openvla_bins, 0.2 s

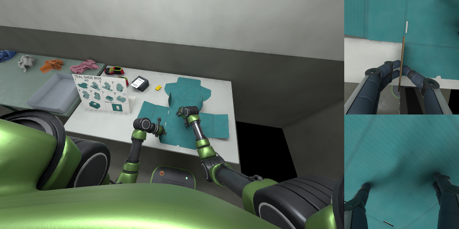R 85 44 961, 1 50 86, 56 72 -42, 126, tips 0 -76 145, 12 74 146, -12 75 146. L -84 136 828, 4 32 95, 98 17 -10, 0, tips 0 8 147, 12 -9 148, -12 -9 147. Base. Camera 1648, 0 -50 -86

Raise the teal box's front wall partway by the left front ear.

128 128 128 128 128 128 239 128 128 128 128 128 128 128 128 128 130 121 127 125 128 128 0 128 123 126 128 133 127 128 128 127 128 128 128
